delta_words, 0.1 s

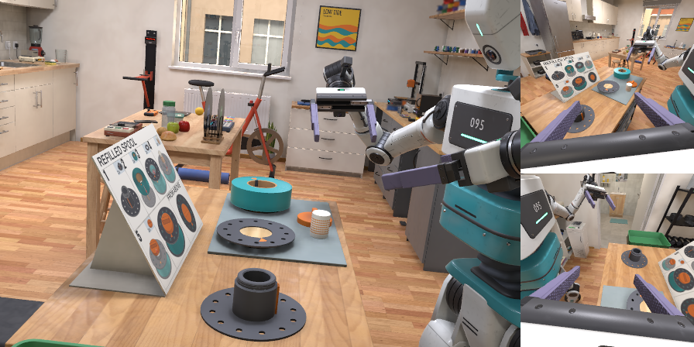R 229 211 1309, 3 53 -84, -100 8 2, 128. L 275 181 836, -46 37 80, 82 -17 55, 128. Camera 500, 2 24 97, 100 -9 0

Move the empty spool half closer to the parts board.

R left 39 down 38 away 20 tipaway 8 ccw 6 tipleft 8 close 31 L left 42 down 25 away 31 tipnear 3 ccw 2 tipright 4 close 11
